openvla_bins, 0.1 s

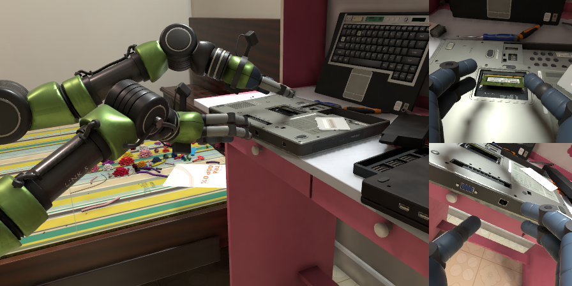R 41 -18 758, 87 7 49, 49 -24 -84, 45, tips 0 -31 145, 12 31 146, -12 31 146. L 137 -118 850, 76 20 62, 54 35 -77, 53, tips 0 35 145, 12 -34 147, -12 -35 147. Camera 258, -5 -94 -33

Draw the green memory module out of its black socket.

126 127 131 117 129 117 98 128 128 128 128 128 128 128 128 128 125 128 128 121 120 134 108 128 128 128 128 128 128 128 128 128
